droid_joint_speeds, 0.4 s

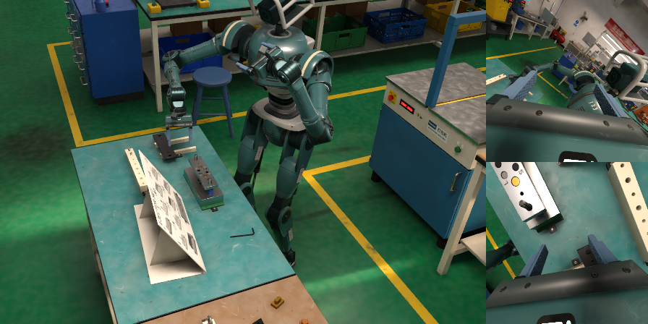R joints 55 48 -71 108 65 -70 4, 460 -151 126, 21 27 -94, 79 -61 0, 78. L joints 65 39 -10 98 -44 87 -2, 375 163 608, -20 -97 -11, -90 14 41, 110. Torso joints 477. Base. Camera 1634 1284 1367, -60 -54 -59, -69 72 4

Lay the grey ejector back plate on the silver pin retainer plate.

[-0.19, 0.50, 0.04, -0.14, 0.40, 0.28, -1.04, 0.29, 0.00, 0.00, 0.00, 0.00, 0.00, 0.00, 0.00, 0.00, 0.000, 0.000, 0.000, 0.000]
